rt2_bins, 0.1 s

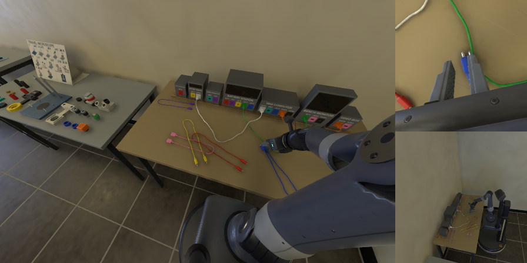R 439 -34 58, 40 29 -87, 57 -82 0, 21. Base. Camera 11 176 593, 58 19 -79, 31 -95 0

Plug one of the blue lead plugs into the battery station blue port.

0 133 136 126 128 128 128 214 128 128 128
